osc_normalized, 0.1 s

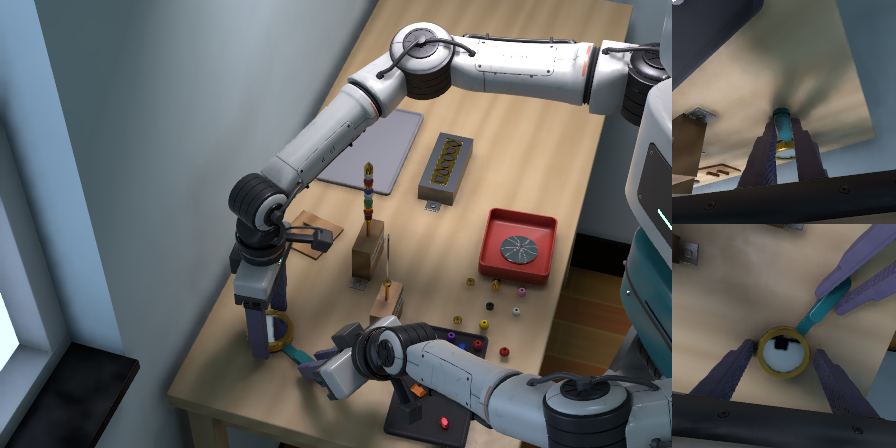R 582 -293 23, 0 0 -100, 52 86 0, 82. L 536 -207 19, 32 -59 -74, 88 47 0, 21. Base. Camera 763 709 1279, -19 -67 -72, -96 29 -2

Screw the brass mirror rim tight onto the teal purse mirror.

[0.001, 0.002, 0.002, -0.004, 0.006, -0.003, -0.28, 0.000, 0.000, 0.000, 0.000, 0.000, 0.000, 1.00, 0.000, 0.000, 0.000]
